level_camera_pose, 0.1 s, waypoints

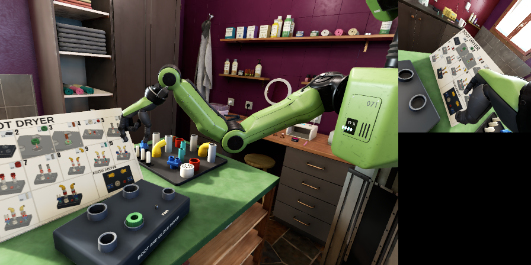R -186 235 646, 2 100 1, -100 2 5, 29, tips 15 16 124, 15 77 125, 6 43 74, -10 40 66. Base. Camera 431, 2 30 96, 100 -7 0
R454559412502600501400502505029t500500500i500500500m500500500r500500500 B500500500

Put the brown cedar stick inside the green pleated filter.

R451556437503600502405502531029m500500499
